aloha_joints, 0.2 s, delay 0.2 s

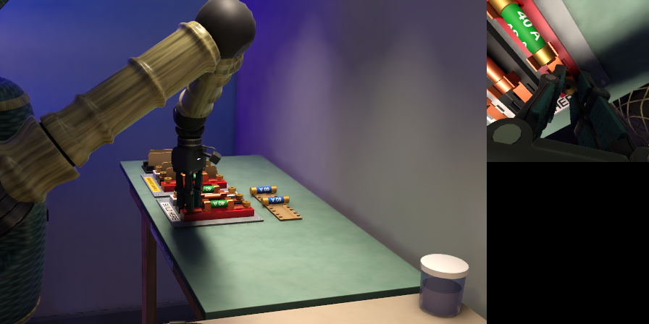R joints 125 3 58 105 -58 -57 140, 598 186 57, 0 0 -100, -85 -52 0, 18. Torso joints 564. Base. Camera -19 -1398 621, 42 87 -26, 90 -43 3
[2.184, 0.053, 1.006, 1.834, -1.007, -0.990, 2.452, 0.16, 0.564, 0.000, 0.000, 0.000]

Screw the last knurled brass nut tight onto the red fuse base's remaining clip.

[2.132, 0.084, 1.065, 1.836, -1.081, -1.053, 2.094, 0.29, 0.564, 0.000, 0.000, 0.000]
